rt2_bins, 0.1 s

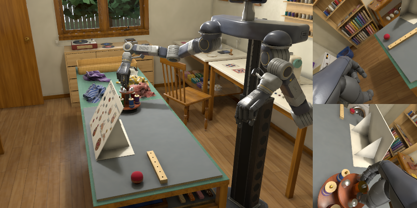R 401 -625 192, 0 0 -100, 79 61 0, 26, tips 15 26 125, 24 67 125, 7 67 125, -10 40 66, -22 39 59. L 442 357 316, 0 0 -100, -97 26 0, 19, tips 15 -23 124, 15 -70 125, 7 -43 74, -10 -40 66, -21 -39 59. Base. Camera 1309 999 841, -53 -75 -39, -81 58 -2

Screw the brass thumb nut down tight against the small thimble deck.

0 128 128 128 127 128 94 229 128 130 127 128 128 128 128 128 128 128 128 127 128 128 128 128 128 128 128 128 128 204 128 128 128 128 128 128 128 128 128 128 128 128 128 128 128 128 128 128
